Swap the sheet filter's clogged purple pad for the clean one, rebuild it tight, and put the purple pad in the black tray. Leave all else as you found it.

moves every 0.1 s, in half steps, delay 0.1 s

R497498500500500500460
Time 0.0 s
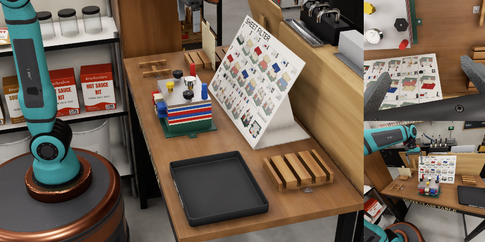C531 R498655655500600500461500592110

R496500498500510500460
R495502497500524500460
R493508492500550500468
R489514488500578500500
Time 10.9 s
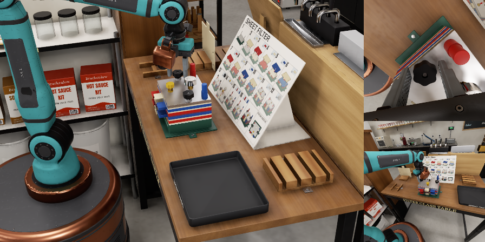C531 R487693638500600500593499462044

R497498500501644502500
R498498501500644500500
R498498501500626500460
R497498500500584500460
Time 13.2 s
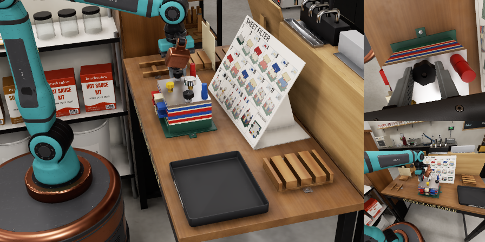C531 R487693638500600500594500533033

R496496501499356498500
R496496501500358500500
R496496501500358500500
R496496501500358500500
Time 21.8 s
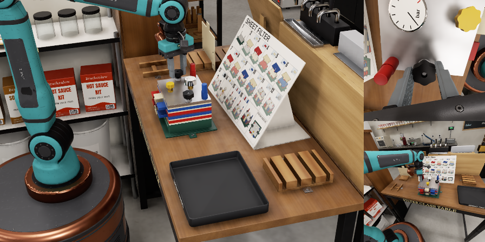C531 R487692638500600500421500438033

R497496500500420500500
hold
hold
R498498501500518500500
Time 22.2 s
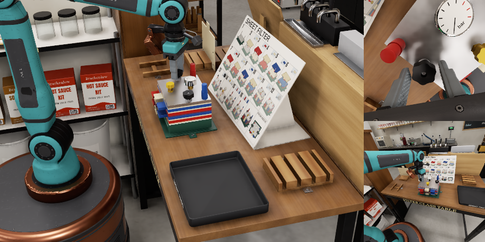C531 R487692638500600500464501407044

R498498501500562500500
R498498501500604500500
R497498500500630500500
R497498500500640500500
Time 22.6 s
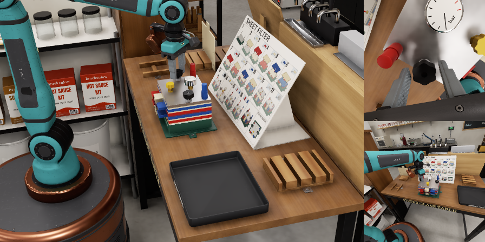C531 R487692638500600500441500419044

R497498500500642500500
R497498500500642500500
R498498501500642500500
R498498501500642500500
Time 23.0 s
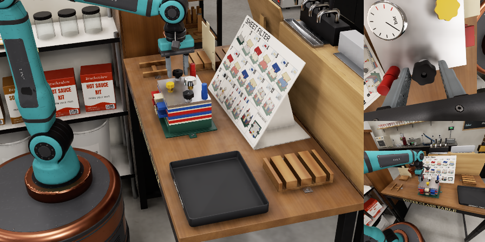C531 R487692638500600500401500486044

R498498501500642500500
R497498500500642500500
R497498500500642500500
R497498500499642498500
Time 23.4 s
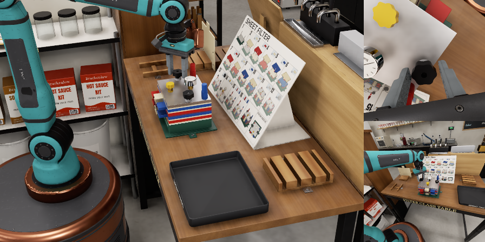C531 R487692638499600500422500562044

R497498500499642498500
R498496501499644498500
R498496501500644500500
R498498501500642500500
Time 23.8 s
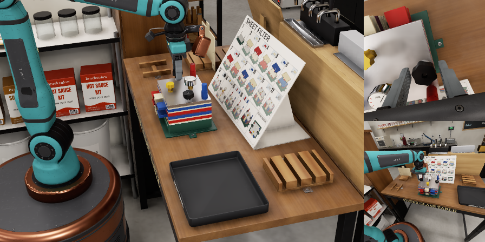C531 R487692638500600500492500600044

R497498500500642500500
R497498500500642500500
R497498500500642500500
R498498501500642500500
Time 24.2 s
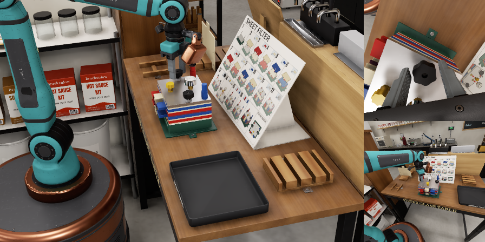C531 R487692638500600500567500574044

R498498501500642500500
R498498501500642500500
R497498500500642500500
R497498500500644500500
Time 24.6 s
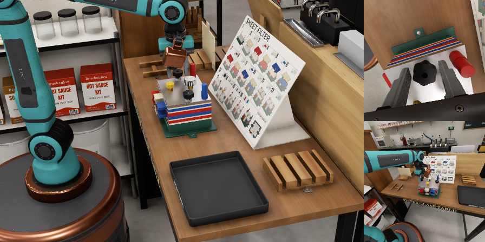C531 R487692638500600500600500502044

R497498500500644500500
R498498501500642500500
R498498501501642502500
R498498501501640502460
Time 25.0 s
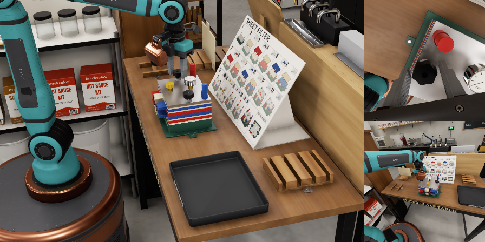C531 R487692638501600500570499429044

R497498500501606502460
R497498500500562500464
hold
hold
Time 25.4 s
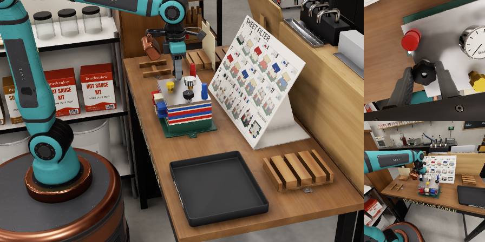C531 R487692638500600500513500401034

hold
hold
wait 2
R497498500500456500500
R497498500500410500500
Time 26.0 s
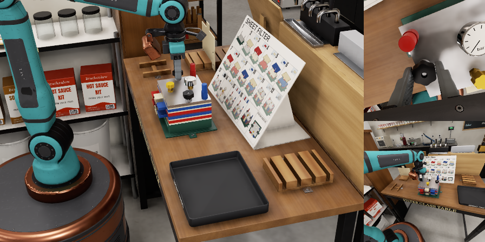C531 R487692638500600500510500400034

R497496500500374500500
R497496500500362500500
R498496501500358500500
R498496501500358500500
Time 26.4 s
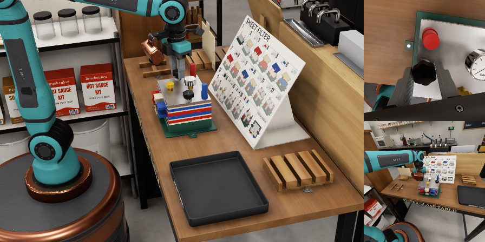C531 R487692638500600500563500423034

R498496501500358500500
R497496500499358498500
R497496500499356498500
R497496500499356498500
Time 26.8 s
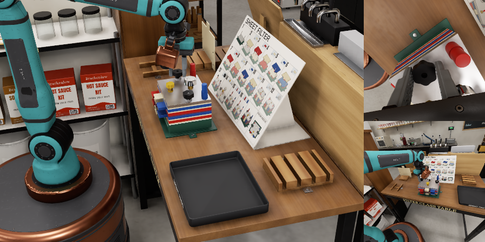C531 R487692638500600500600500493034

R497496500500358500500
R497496500500358500500
R497496500499358498500
R497496500499356498500
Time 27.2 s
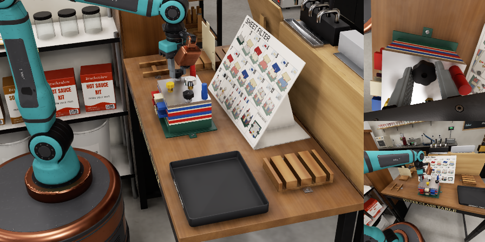C531 R487692638500600500573500568034

R497496500500356500500
R497496500500358500500
R497496500500358500500
R497496500500358500500
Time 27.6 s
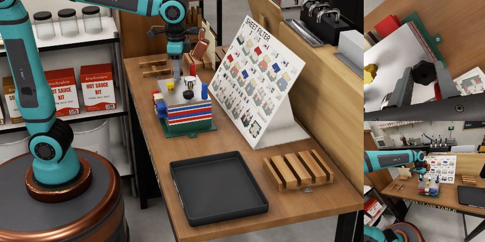C531 R487692638500600500500500600034

R497496500500358500500
R497496500500358500500
R497496500500356500500
R497496500500356500500
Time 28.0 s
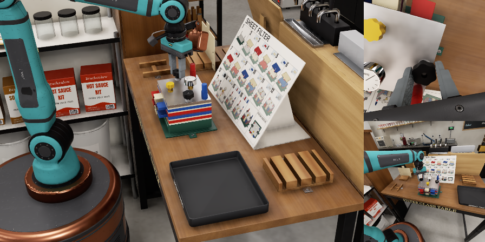C531 R487692638500600500428500569034

R497496500500356500500
R497496500500358500500
R497496500500358500500
R497496500500358500500
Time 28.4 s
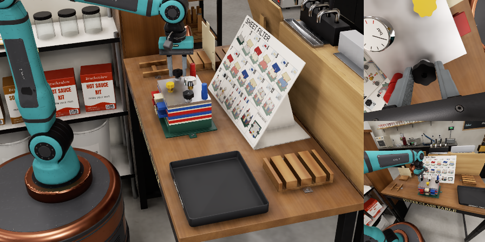C531 R487692638500600500400500494034

R497496500500358500500
R497496500500358500500
R497496500500378500510
R497496500500420500500
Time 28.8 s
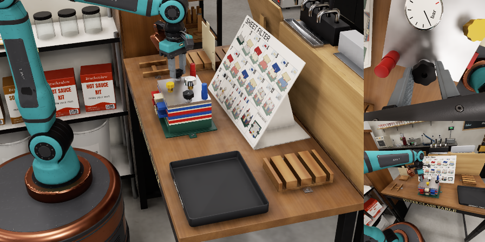C531 R487692638500600500435500424034

hold
R498498501500486500500
R498498501500518500500
R498498501500564500500
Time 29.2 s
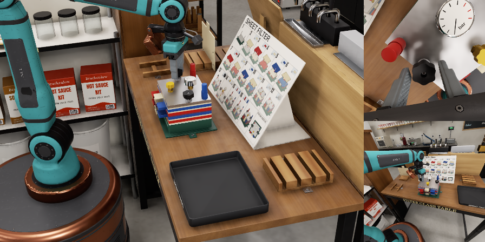C531 R487692638500600500465500406044

R498498501500606500500
R498498501500632500500
R497498500500642500500
R497498500500644500500
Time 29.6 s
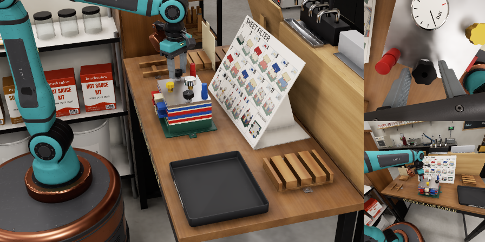C531 R487692638500600500426500432044

R497498500502646499500
R497498500502646499500
R497498500500646500500
R497498500500644500500
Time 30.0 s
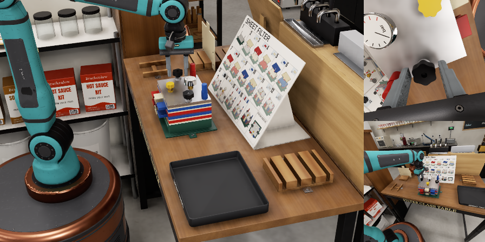C531 R487692638500600500400500509044

R498498501500644500500
R498496501499644498500
R498496501499646498500
R497498500500646500500
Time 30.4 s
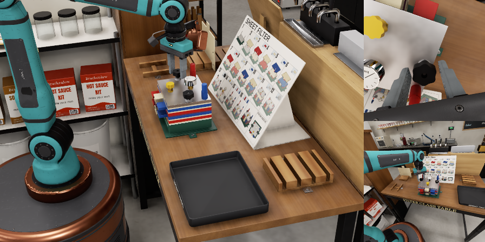C531 R487692638500600500439500579044

R497498500500646500500
R497498500500646500500
R498498501500644500500
R498498501500644500500
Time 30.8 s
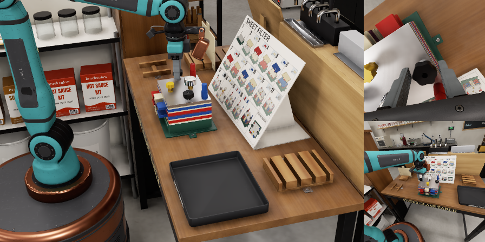C531 R487692638500600500518500598044

R498498501500644500500
R497498500500646500500
R497498500500646500500
R497498500500646500500
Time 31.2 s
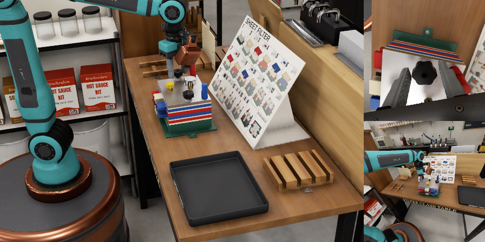C531 R487692638500600500584500554044

R498498501500644500500
R498498501500644500500
R498498501500646500500
R497498500501646502500
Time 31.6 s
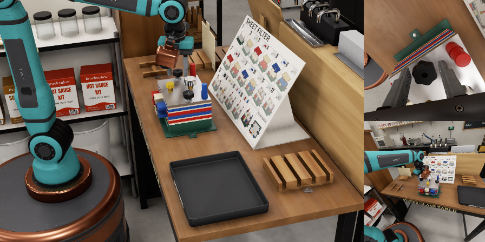C531 R487692638501600500597499474044

R497498500501624502460
R497498500501580502460
R498498501500540500466
hold
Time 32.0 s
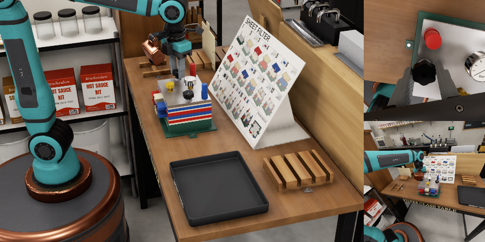C531 R487692638500600500556500417033

hold
hold
hold
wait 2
R497498500500456500500
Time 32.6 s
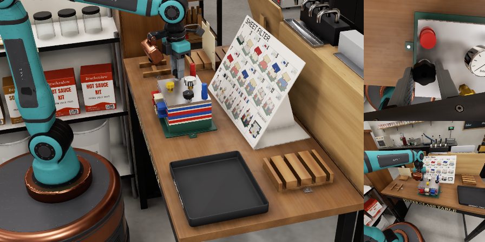C531 R487692638500600500550500414033

R497498500500410500500
R498498501500376500500
R498496501500364500500
R498496501500360500500
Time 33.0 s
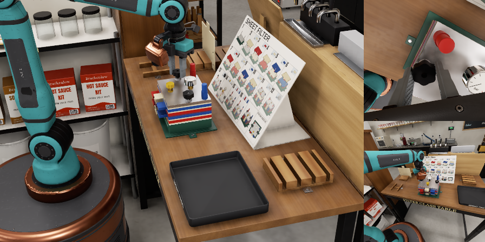C531 R487692638500600500585500447033

R498496501500360500500
R498496501499360498500
R497496500499360498500
R496496501499360498500
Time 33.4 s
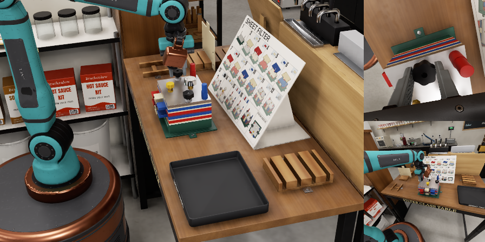C531 R487692638500600500597500524033

R496496501499358498500
R496496501499358498500
R496496501499358498500
R496496501499360498500
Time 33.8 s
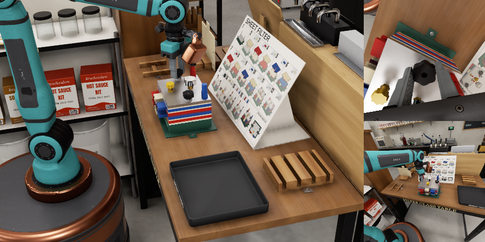C531 R487692638500600500550500587033

R497496500499360498500
R497496500499360498500
R497496500499360498500
R497496500499360498500
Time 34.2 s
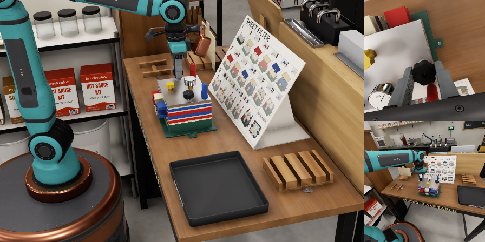C531 R487692638499600500472500596033

R497496500500360497500
R497496500500358497500
R497496500500358497500
R497496500500358497500
